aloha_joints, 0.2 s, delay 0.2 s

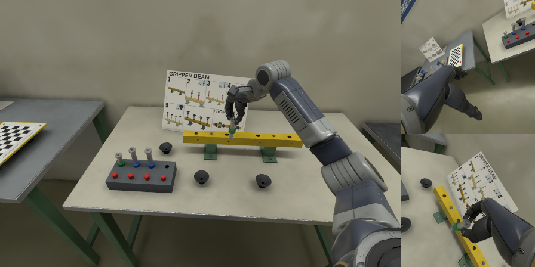R joints 45 75 -53 71 58 -80 3, 635 -311 222, 0 1 -100, 98 18 0, 18, tips 15 29 124, 23 63 125, 6 61 125, -10 43 56, -22 42 51. L joints 99 84 -39 103 94 -104 3, 327 454 351, 0 0 -100, -100 0 0, 96, tips 15 12 123, 21 -106 124, 4 -106 125, -13 -107 122, -28 -104 102. Torso joints 574. Base. Head -17 39. Camera 115 -24 627, 74 -23 -63, -29 -96 0
[1.722, 1.461, -0.678, 1.793, 1.632, -1.819, 0.045, 1.00, 0.015, 0.012, 0.123, 0.021, -0.106, 0.124, 0.004, -0.106, 0.125, -0.013, -0.107, 0.122, -0.028, -0.104, 0.102, 0.782, 1.301, -0.923, 1.231, 1.019, -1.399, 0.048, 0.19, 0.015, 0.029, 0.124, 0.023, 0.063, 0.125, 0.006, 0.061, 0.125, -0.010, 0.043, 0.056, -0.022, 0.042, 0.051, 0.574, 0.000, 0.000, 0.000, -0.295, 0.682]

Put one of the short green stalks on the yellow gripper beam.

[1.721, 1.462, -0.678, 1.792, 1.633, -1.820, 0.045, 1.00, 0.015, 0.012, 0.123, 0.021, -0.106, 0.124, 0.004, -0.106, 0.125, -0.013, -0.107, 0.122, -0.028, -0.104, 0.102, 0.856, 1.376, -0.851, 1.025, 1.115, -1.405, -0.202, 0.04, 0.016, 0.045, 0.119, 0.022, 0.055, 0.122, 0.006, 0.053, 0.122, -0.010, 0.043, 0.056, -0.022, 0.042, 0.051, 0.574, 0.000, 0.000, 0.000, -0.293, 0.682]
